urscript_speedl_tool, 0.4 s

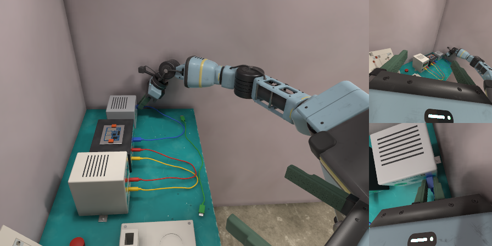R -154 634 947, -58 82 -1, -4 -1 100, 16. L 115 262 199, -65 7 75, 75 1 66, 110. Base. Camera 1469, 3 61 79, 100 -5 0

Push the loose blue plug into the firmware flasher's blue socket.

speedl(in_tool([0.000, 0.001, 0.000, 0.00, -0.01, 0.01]), a=5) # right
rq_move(195) # right
speedl(in_tool([0.000, 0.000, 0.000, 0.00, 0.00, 0.00]), a=5) # left
rq_move(0) # left
set_base([0.000, 0.000, 0.000])
